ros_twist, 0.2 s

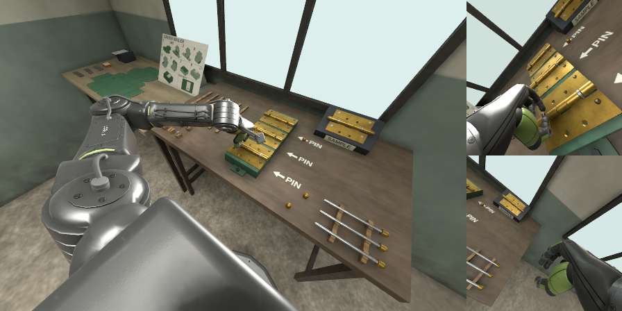R 396 -315 1118, 0 0 -100, 100 0 0, 22, tips 15 28 124, 23 65 125, 6 65 125, -10 40 66, -21 39 59. L 446 279 882, 1 14 -99, -100 -2 -1, 5, tips 17 -32 107, 18 -60 109, 6 -45 63, -10 -43 56, -22 -41 51. Base. Head 37 50. Camera 83 46 1319, 51 39 -77, 60 -80 0

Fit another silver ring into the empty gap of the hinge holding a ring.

right_twist: {linear: {x: -0.001, y: 0.002, z: 0.001}, angular: {x: 0.00, y: 0.00, z: 0.00}}
right_gripper: {position: 0.022}
right_thumb: {thumb_x: 0.000, thumb_y: 0.000, thumb_z: 0.000}
right_index: {index_x: 0.000, index_y: 0.000, index_z: 0.000}
right_middle: {middle_x: 0.000, middle_y: 0.000, middle_z: 0.000}
right_ring: {ring_x: 0.000, ring_y: 0.000, ring_z: 0.000}
right_little: {little_x: 0.000, little_y: 0.000, little_z: 0.000}
left_twist: {linear: {x: -0.001, y: 0.003, z: -0.005}, angular: {x: -0.55, y: 0.02, z: 0.00}}
left_gripper: {position: 0.000}
left_thumb: {thumb_x: 0.000, thumb_y: 0.000, thumb_z: 0.000}
left_index: {index_x: 0.000, index_y: 0.000, index_z: 0.000}
left_middle: {middle_x: 0.000, middle_y: 0.000, middle_z: 0.000}
left_ring: {ring_x: 0.000, ring_y: 0.000, ring_z: 0.000}
left_little: {little_x: 0.000, little_y: 0.000, little_z: 0.000}
cmd_vel: {linear: {x: 0.000, y: 0.000}, angular: {z: 0.00}}
head: {pan: 0.00, tilt: 0.00}
